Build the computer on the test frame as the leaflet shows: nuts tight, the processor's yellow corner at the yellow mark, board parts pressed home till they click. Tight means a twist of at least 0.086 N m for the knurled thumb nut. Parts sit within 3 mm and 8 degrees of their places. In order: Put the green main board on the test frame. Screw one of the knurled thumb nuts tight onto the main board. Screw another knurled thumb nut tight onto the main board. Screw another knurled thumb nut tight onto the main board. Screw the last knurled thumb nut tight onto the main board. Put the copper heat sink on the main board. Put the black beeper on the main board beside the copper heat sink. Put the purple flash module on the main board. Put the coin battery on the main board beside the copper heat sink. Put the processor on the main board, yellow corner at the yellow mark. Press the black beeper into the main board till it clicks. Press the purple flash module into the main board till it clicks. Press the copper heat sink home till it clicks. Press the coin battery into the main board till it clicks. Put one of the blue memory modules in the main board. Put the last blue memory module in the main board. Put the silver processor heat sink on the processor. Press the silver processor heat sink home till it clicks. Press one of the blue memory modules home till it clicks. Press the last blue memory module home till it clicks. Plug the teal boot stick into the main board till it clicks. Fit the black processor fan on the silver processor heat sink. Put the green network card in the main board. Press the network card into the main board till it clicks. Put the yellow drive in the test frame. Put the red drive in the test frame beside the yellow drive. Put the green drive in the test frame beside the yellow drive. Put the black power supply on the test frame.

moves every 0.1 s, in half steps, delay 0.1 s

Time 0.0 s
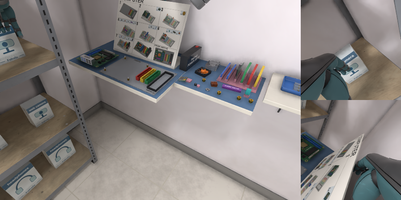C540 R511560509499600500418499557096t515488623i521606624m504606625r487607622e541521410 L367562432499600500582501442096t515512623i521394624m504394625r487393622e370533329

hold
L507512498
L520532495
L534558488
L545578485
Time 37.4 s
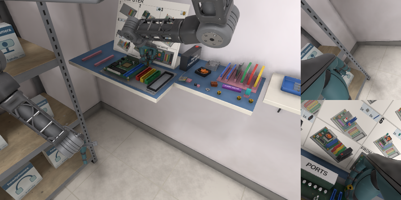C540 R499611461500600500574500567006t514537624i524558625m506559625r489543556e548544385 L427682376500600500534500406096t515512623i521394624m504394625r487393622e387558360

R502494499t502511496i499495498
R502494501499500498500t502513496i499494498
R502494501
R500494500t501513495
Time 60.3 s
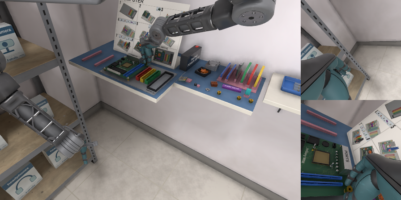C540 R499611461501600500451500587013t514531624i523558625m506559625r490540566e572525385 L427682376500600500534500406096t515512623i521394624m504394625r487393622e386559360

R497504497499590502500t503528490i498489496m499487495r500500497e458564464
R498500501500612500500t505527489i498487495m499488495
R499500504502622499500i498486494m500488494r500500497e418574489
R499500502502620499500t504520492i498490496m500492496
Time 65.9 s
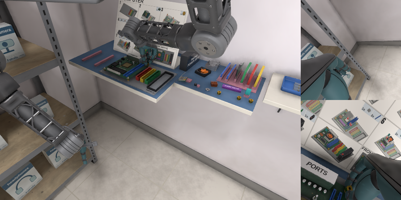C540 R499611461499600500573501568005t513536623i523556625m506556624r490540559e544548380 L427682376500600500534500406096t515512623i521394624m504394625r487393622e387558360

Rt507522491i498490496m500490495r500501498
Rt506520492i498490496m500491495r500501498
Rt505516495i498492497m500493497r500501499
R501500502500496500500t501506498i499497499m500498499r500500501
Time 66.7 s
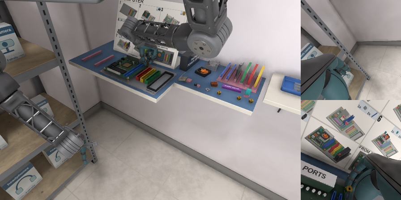C540 R499611461500600500564500577011t513532624i523559625m506558624r490541557e550546379 L427682376500600500534500406096t515512623i521394624m504394625r487393622e387558360

R500500500500392500500t500499499
R500500500499382502500m500501500
R499500498499382502500t502504501i500497501m501497501r500499509e577422520
R499498498499394502500t502503501
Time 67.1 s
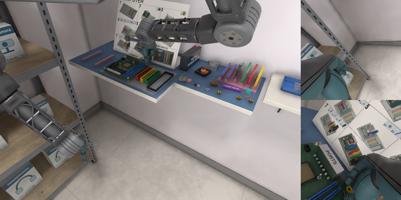C540 R499612461501600500493500600016t513531623i523562625m505561624r490541558e567533380 L427682376500600500534500406096t515512623i521394624m504394625r487393622e387558360

R500498500499418502500i500495500m501496501
R499500502499480502500i500498500m501500500
R498500501499546502500t501511497i499494498m500496498r500500499
R497502497499590502500t502520492i498491496m499492495r500500497e456566462
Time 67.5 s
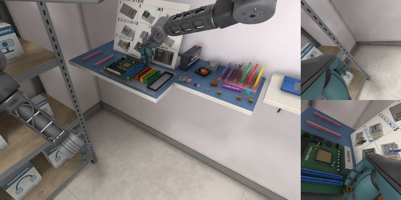C540 R500612461501600500458500591011t515532625i524559626m506558625r490540566e570529382 L427682376500600500534500406096t515512623i521394624m504394625r487393622e387558360

R499500502502612501500t504527489i498487495m499489494
R501498504502620501500i498487494m499489494r500500497e417574486
R501496502502620499500t503519493i498490496m500492496
R501496502501608498500t500506498i499498499m500498499r500500501
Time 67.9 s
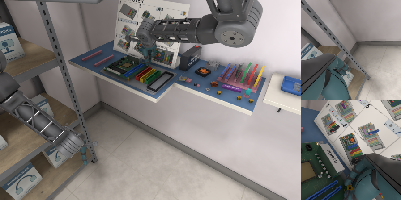C540 R499612461499600500534501594005t515536624i524556625m505556624r490540563e555543378 L427682376500600500534500406096t515512623i521394624m504394625r487393622e387558360

R501496502501584498500t499499500i499503501m500502501e421536516
R501498502501520498500t499497500i500504501m500504501
R501498502501456498500t500497500i500504500m500504500
R504500501501410498500i500503500
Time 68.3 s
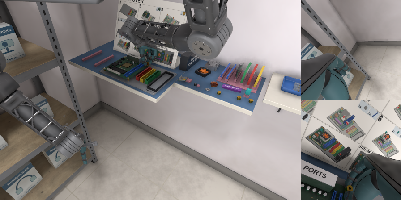C540 R499612462500600500565500576012t514532624i524560626m506559625r490540564e550546379 L427682376499600500534500406096t515512623i521394624m504394625r487393622e387558360

R500500500500388500500e596440496
R498500499499380502500
R500498500499382502500t501499500i500495500m501497501r500500502
R499498498499394502500e559424534
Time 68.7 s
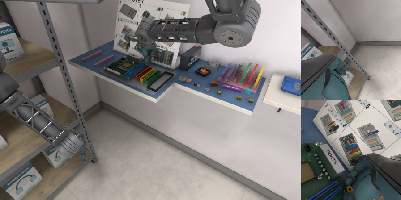C540 R499612461501600500493500600015t514531624i523562625m506561624r490540564e567533379 L427682376500600500534500406096t515512623i521394624m504394625r487393622e387558360

R498498499499418502500m500497501
R500498500499480502500t500504499i500499499m500500499
R500500500499544502500t501513497i499495498m500496497r500500498
R497504497499590502500t502523493i498490496m500491495r500500497e456566462
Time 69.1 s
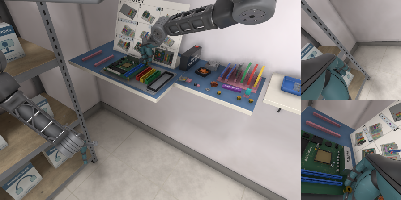C540 R500611461501600500458501591012t515532624i524558625m506558625r490540566e570529381 L427682376500600500534500406096t515512623i521394624m504394625r487393622e387558360

R499500502502612501500t503526490i497486494m499489494
R501498504502620499500m499489495r500500497
R501498502501620498500t504518493i498490496m499492496e404568502
R503498503501608498500t502506498i500497499m500497499r500500501
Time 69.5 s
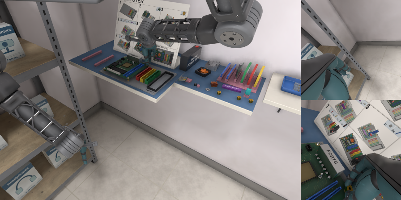C540 R499612461499600499534501594006t513536623i523556624m506557624r490540562e554544378 L427682376500600500534500406096t515512623i521394624m504394625r487393622e387558360

R504498501501582498500t501499500i500502500m501501500
R502498501501520498500t501497500i500504500m501504500
R502500501501456498500e542478497
R503500503501410498500
